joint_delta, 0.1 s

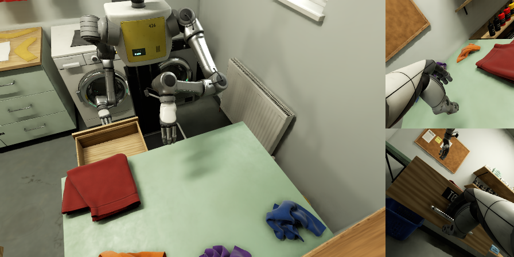R joints -54 0 -1 87 -19 49 16, 160 -310 678, 71 0 -71, 71 0 71, 29, tips 15 28 134, 25 72 136, 7 74 135, -11 76 131. L joints 53 19 -57 112 17 -94 65, 613 -64 1023, 14 -4 -99, -96 25 -14, 59, tips 12 -13 134, 25 -88 135, 7 -89 135, -11 -89 131. Torso joints 780. Base. Camera 1185 -223 1748, -59 29 -75, 40 92 5

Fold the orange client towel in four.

R500500500500500500500499t500501500i500500500m500499500r500497500 L500500500500500500500501t500500500i500500500m500500500r500500500
